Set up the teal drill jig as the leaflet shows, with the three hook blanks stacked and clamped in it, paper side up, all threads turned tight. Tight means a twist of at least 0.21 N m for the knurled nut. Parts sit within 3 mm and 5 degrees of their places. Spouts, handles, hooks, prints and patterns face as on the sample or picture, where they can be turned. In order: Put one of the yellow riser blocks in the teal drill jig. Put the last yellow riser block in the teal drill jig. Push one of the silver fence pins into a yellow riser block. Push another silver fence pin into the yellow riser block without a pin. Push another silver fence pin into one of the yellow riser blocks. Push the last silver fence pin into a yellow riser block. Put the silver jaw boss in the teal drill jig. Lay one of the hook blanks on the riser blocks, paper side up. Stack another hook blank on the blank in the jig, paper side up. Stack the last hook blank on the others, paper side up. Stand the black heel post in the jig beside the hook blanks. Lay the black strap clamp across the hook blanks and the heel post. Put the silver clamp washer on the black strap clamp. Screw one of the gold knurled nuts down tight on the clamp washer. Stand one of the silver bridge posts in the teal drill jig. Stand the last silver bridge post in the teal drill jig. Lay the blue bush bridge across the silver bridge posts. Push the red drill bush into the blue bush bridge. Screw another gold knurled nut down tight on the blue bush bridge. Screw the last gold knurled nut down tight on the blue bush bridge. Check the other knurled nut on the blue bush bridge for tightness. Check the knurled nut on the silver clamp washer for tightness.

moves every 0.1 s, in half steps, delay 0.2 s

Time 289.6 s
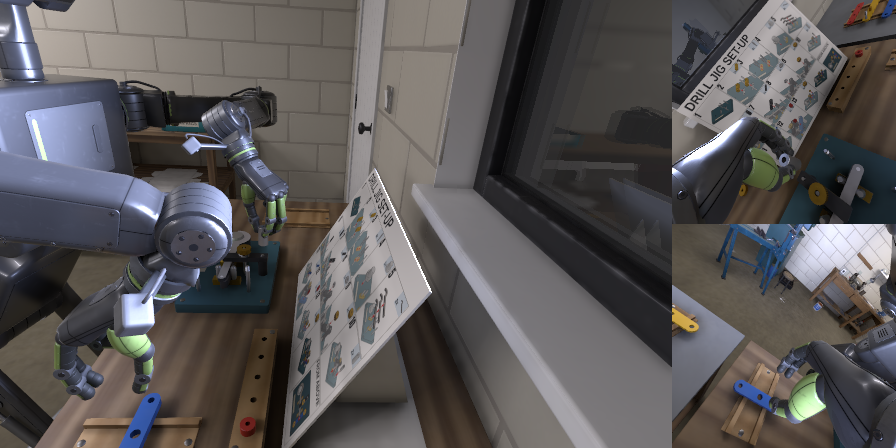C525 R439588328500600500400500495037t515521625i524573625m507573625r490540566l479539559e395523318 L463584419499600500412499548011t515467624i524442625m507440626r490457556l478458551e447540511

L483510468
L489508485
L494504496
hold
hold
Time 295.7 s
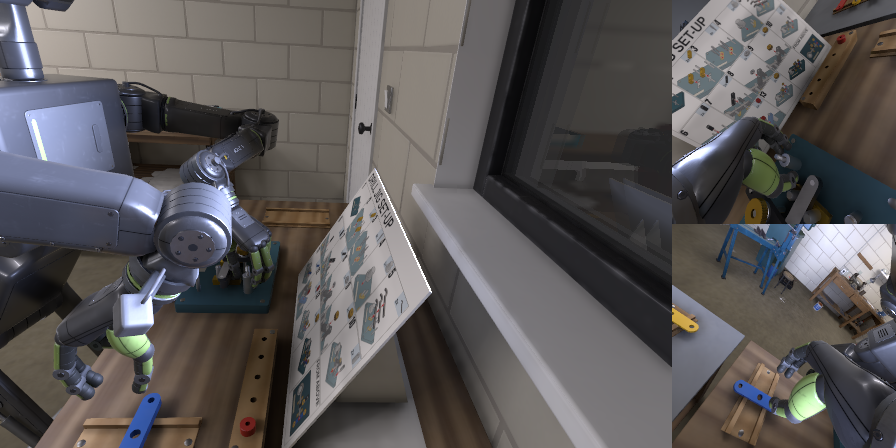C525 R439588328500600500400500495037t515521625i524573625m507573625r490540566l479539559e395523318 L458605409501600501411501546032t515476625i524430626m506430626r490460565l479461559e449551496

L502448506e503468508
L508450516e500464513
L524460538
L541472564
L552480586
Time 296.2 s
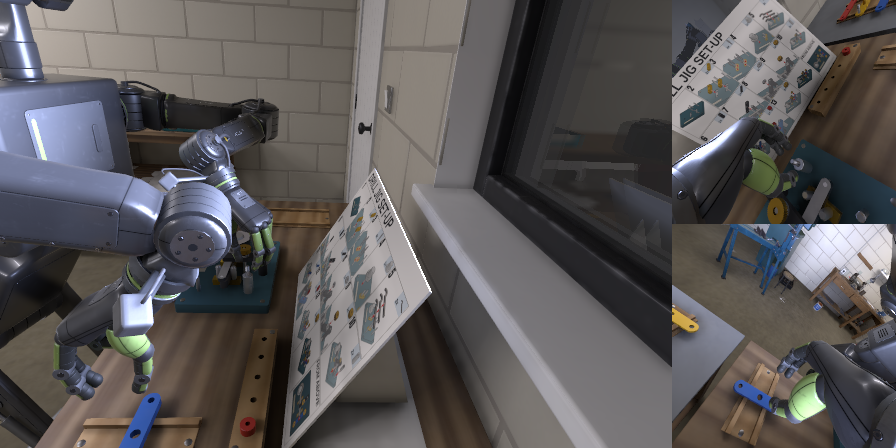C525 R439588328500600500400500495037t515521625i524573625m507573625r490540566l479539559e395523318 L459594410502600501411501546031t515476625i524430626m506430626r490460566l479461560e449544498

L554490596
L552496596
L552500596499500503500e459496586
L551502595e458496576
L553506594e459500565
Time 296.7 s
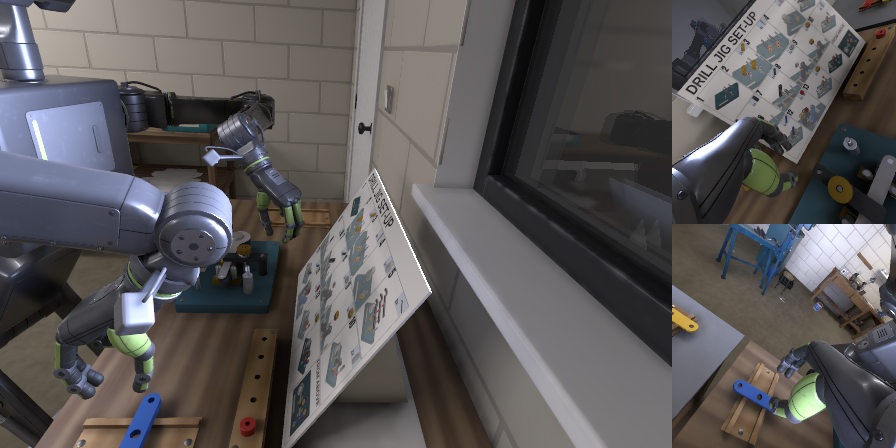C525 R439588329500600500400500495037t515521625i524573625m507573625r490540566l479539559e395523318 L472590432501600501411501546031t515476625i524430626m506430626r490460566l479461560e443543520

L557510593e462502555
L561510591
L563510586
L566510583
L566514583
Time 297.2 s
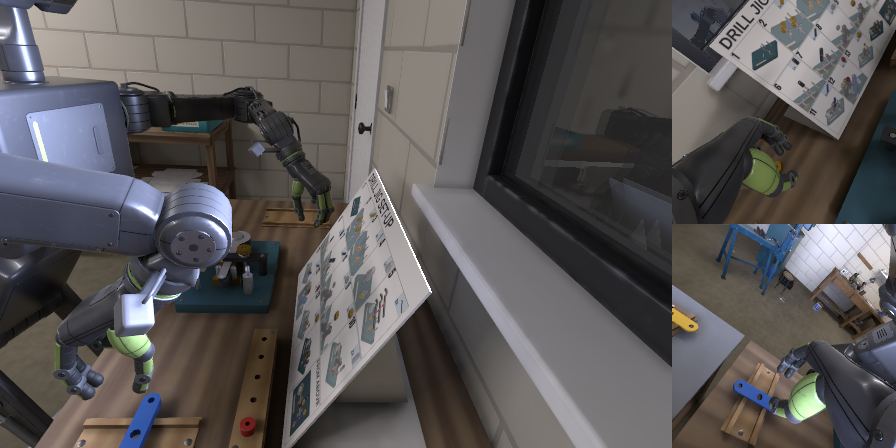C525 R439589329499600500400499495037t515521625i524573625m507573625r490540566l479539559e394524318 L488593457500600500411500546031t515476625i524430626m506430626r490460566l479461560e432542538

L568514582
L569514580e498504501
L569516578e504500494
L562516570
L548520555
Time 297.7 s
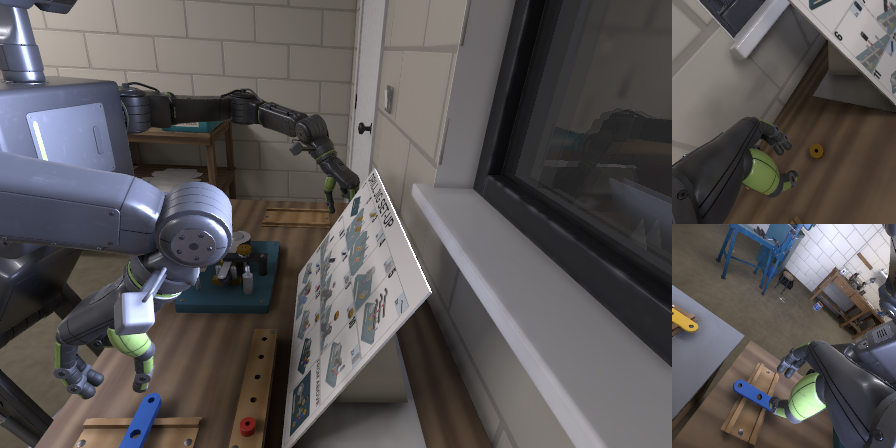C525 R439588329500600500400500495037t515521625i524573625m507573625r490540566l479539559e395523318 L507597479500600500411500546031t515476625i524430626m506430626r490460566l479461560e428544542

L532512538
L517508518
L504506507
hold
hold
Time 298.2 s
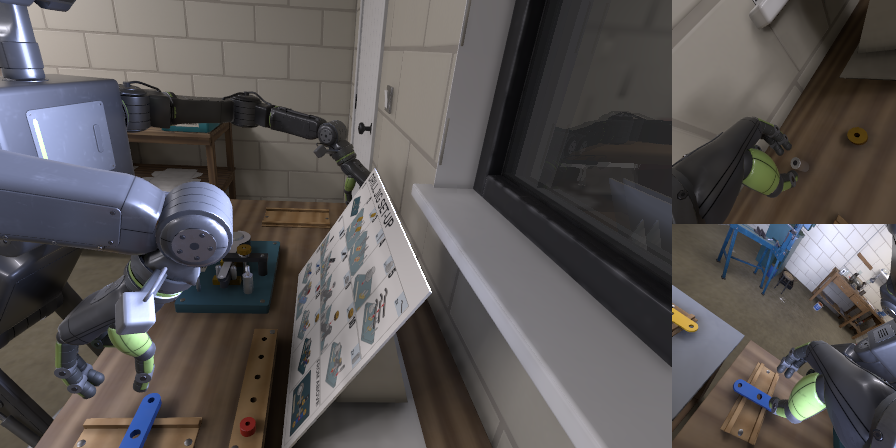C525 R439588329500600500400500495037t515521625i524573625m507573625r490540566l479539559e395523318 L519601492500600500411500546031t515476625i524430626m506430626r490460566l479461560e431546539

hold
hold
hold
L497496497
hold
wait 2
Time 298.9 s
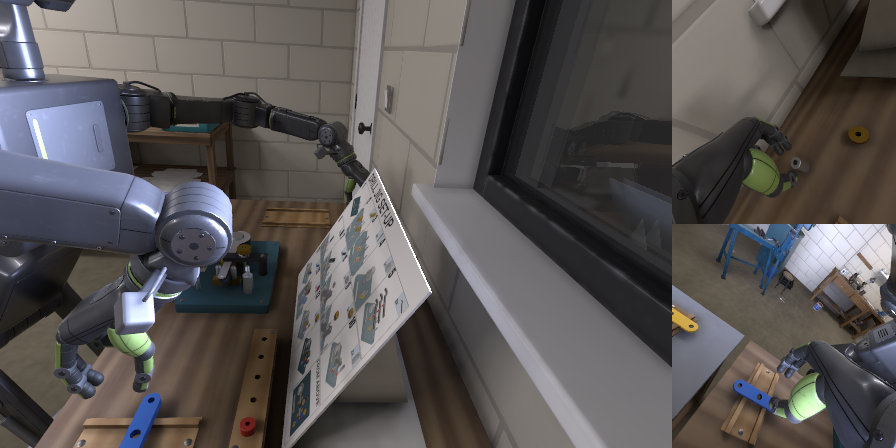C525 R439588329500600500400500495037t515521625i524573625m507573625r490540566l479539559e395523318 L519601492500600500411500546031t515476625i524430626m506430626r490460566l479461560e430546539

L497498499
hold
L497498499
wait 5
L497502499
L497508499
L497518499
L499526498
L497528499
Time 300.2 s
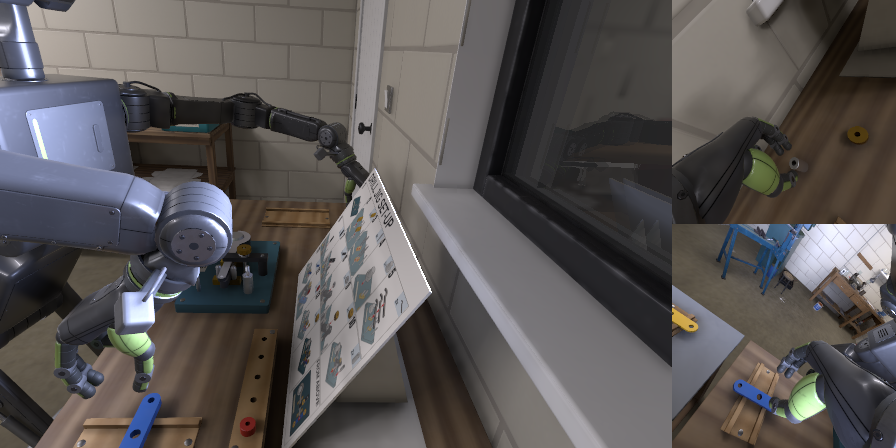C525 R439588329500600500400500495037t515521625i524573625m507573625r490540566l479539559e395523318 L519603492500600500411500546031t515476625i524430626m506430626r490460566l479461560e431547539

L497524499
L497514499
L497508499
hold
hold
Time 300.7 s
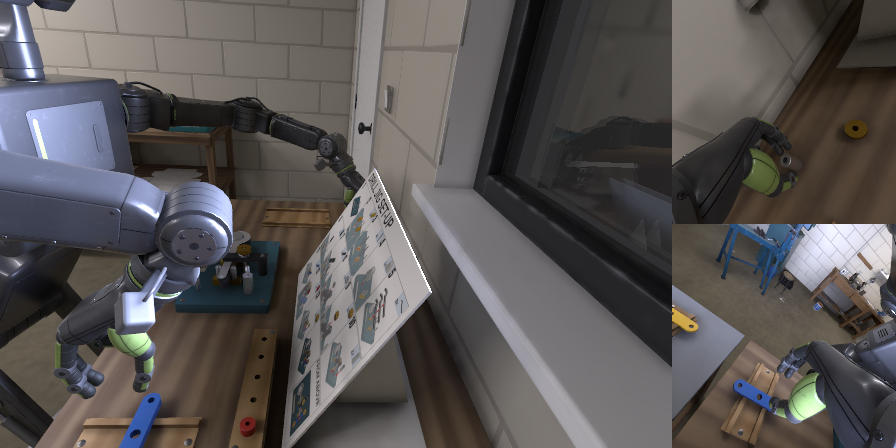C525 R439588329500600500400500495037t515521625i524573625m507573625r490540566l479539559e395523318 L519610491500600500411500546031t515476625i524430626m506430626r490460566l479461560e431550538

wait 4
Lt500495500i500506500m500506500
L498498501501500502500
Lt500495500i499507500m500506500
Lt500495500i499507500m500506500
Lt500496500i500507500m500506500
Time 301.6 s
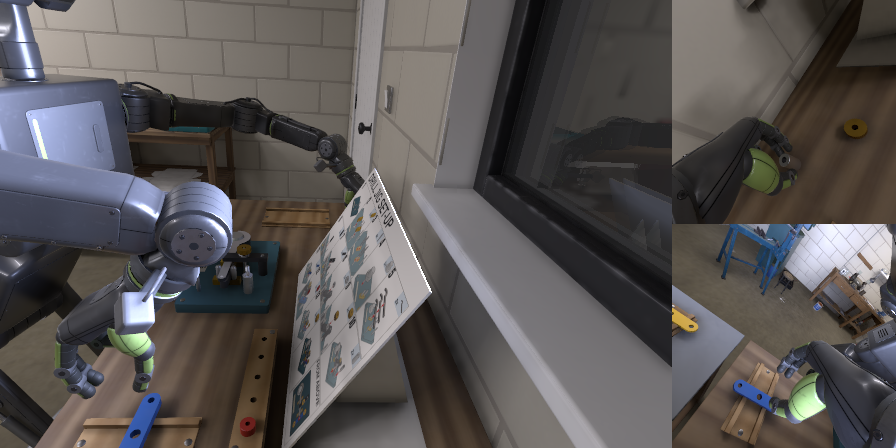C525 R439588329500600500400500495037t515521625i524573625m507573625r490540566l479539559e395523318 L519610492500600500411500546023t515472625i524434626m506434626r490460566l479461560e431550538

Lt500495500i500507500m500506500
Lt500499499i500504499m500502499
L498496501t500493498m500503498r500500499l500500499
L498490501t501487496i499504498m500505497r500500497l500500497
L497482497t502483495i499506498m500507497l501500497
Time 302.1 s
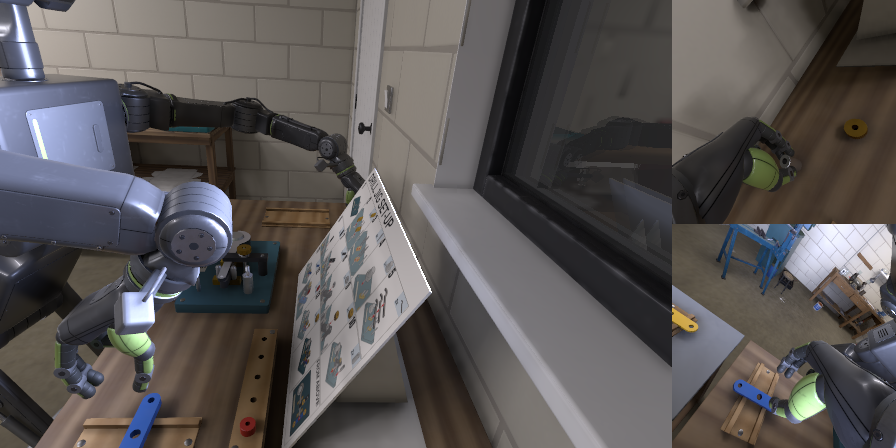C525 R439588329500600500400500495037t515521625i524573625m507573625r490540566l479539559e395523318 L519610491499600500411499546013t515470625i524443626m506440626r490460566l479461560e431550538

L485468488i498507497r500500497
L472460474i498508497m499508496r500500497l501499498
L451456455l501500498
L434456438r500500497l500500498
L425462428e491478511
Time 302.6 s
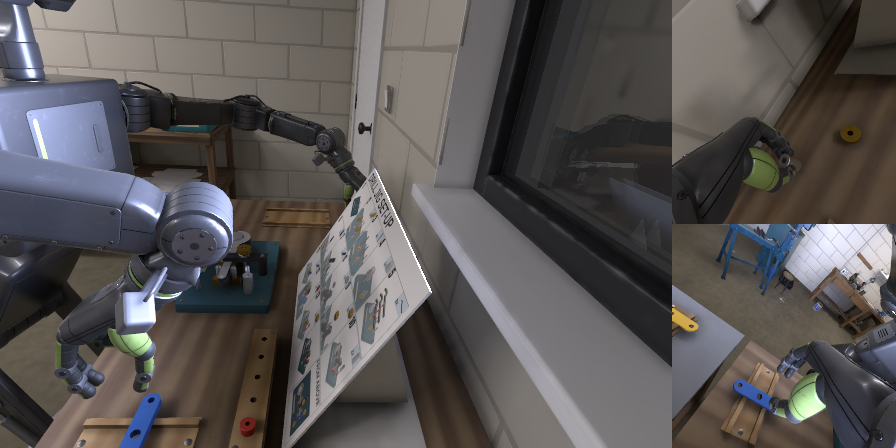C525 R439588329500600500400500495037t515521625i524573625m507573625r490540566l479539559e395523318 L517605489499600500411499546011t515467624i524442625m506440626r490460562l479460556e430547539

L422466427m500507497r500499497l500500498
L422470425
L424470425l500499498
L424474426
L422474427r499499499
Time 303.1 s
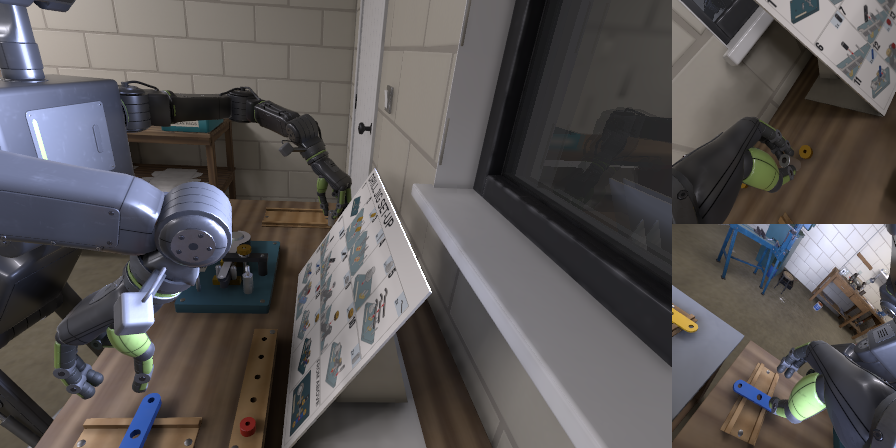C525 R439588329500600500400500495037t515521625i524573625m507573625r490540566l479539559e395523318 L497595471500600501411500546011t515467624i524442625m506441625r491460558l479460553e428543542

L422474425
L422476425t501485495r500499499l500499499e530486469
L422478425e535486459
L424478425e539488447
L424480425m500507498r499498499e541488440
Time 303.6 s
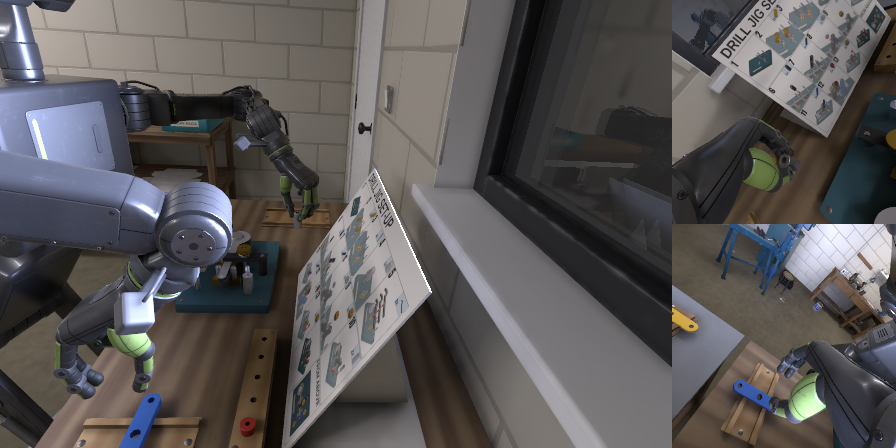C525 R439588329500600500400500495037t515521625i524573625m507573625r490540566l479539559e395523318 L475588449500600501411500546011t515467624i524442626m506441625r490459557l478459551e435540534

L422484425e542492431
L422490425e541492416
L421492423e540490406
L422498425e535496397
L422500427e528494397
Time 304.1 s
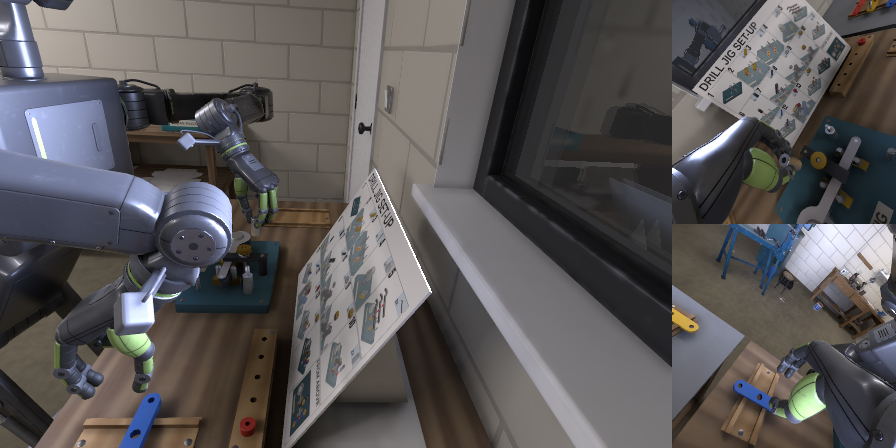C525 R439588329500600500400500495037t515521625i524573625m507573625r490540566l479539559e395523318 L454585429500600501411499546011t515467624i524442626m506440626r490457556l478458551e446537514

L429506433
L436508443
L452506457
L470510474
L485508488
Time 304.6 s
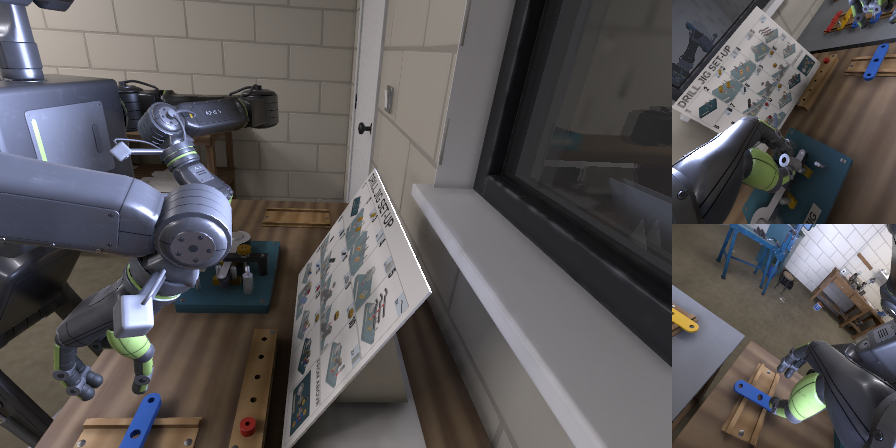C525 R439588328500600500400500495037t515521625i524573625m507573625r490540566l479539559e395523318 L435586410500600501411499546011t515467624i524442626m506440626r489457556l478458551e450537488

L493504498
L496500501
hold
hold
Lt503486495m500508496
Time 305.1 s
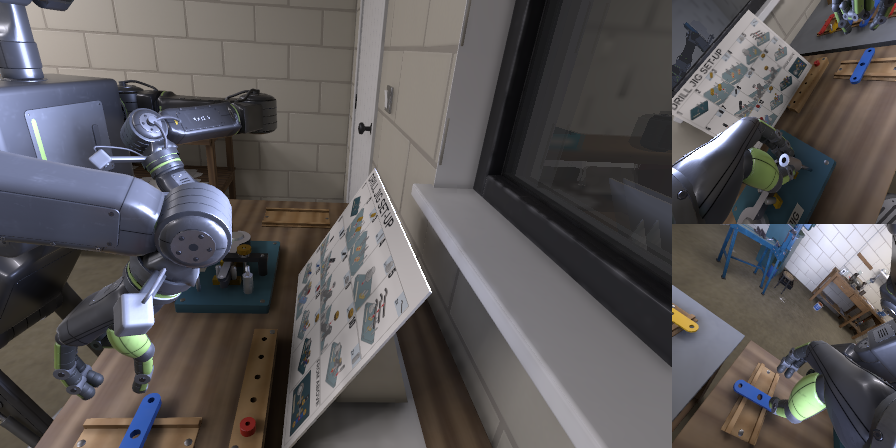C525 R439588329500600500400500495037t515521625i524573625m507573625r490540566l479539559e395523318 L432588408499600501411499546011t515467624i524442626m506440626r489457556l478458551e450538485

hold
L499500504
hold
L499498504
hold
hold
